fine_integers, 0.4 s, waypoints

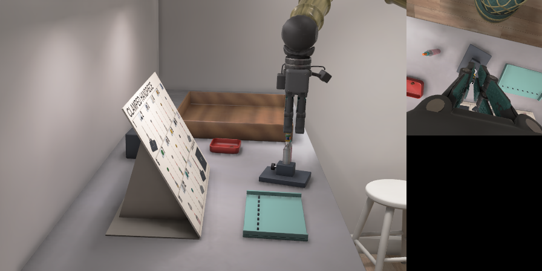R 576 -310 149, 0 -1 -100, 36 93 -1, 10. Camera 1080 919 497, -21 -94 -28, -98 21 2
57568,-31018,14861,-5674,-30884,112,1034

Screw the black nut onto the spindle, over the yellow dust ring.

58320,-30359,14861,-17646,-26022,163,651
